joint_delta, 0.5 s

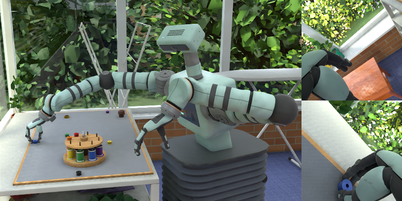R joints 91 62 -87 61 86 -52 61, 728 -376 22, 1 -1 -100, 96 -26 1, 16, tips 12 23 104, 20 52 106, 6 52 105. L joints -25 103 59 124 110 -82 66, 452 359 212, 0 0 -100, -100 0 0, 81, tips 13 10 103, 18 -89 104, 3 -90 105. Torso joints 141. Base. Camera 871 1299 634, -39 -89 -25, -92 40 0

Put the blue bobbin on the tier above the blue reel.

R532531504566503448548485t501509498i499496498m499496498 L500499501501500499500500 B500500500
